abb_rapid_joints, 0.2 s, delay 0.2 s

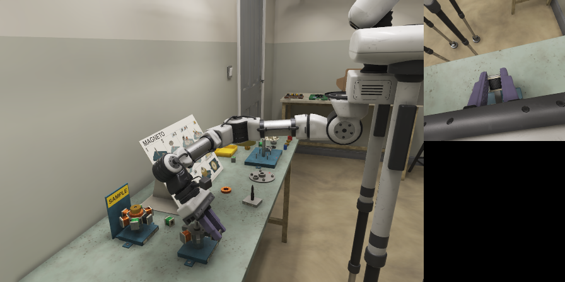R joints -2 86 -91 80 -54 93 -97, 538 400 80, -64 0 -77, 1 100 0, 21. Torso joints 613. Base. Camera 295 989 551, 37 -87 -31, -92 -38 -4
MoveAbsJ [-2.0,85.7,-91.2,80.0,-54.4,93.5,-97.0], vmax, fine, tool0;
g_MoveTo 21.2;
Set_torso [612.8];
Set_base [0.0,0.0,0.0];

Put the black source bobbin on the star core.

MoveAbsJ [-2.3,85.9,-91.0,78.1,-54.5,94.5,-98.2], vmax, fine, tool0;
g_MoveTo 0.6;
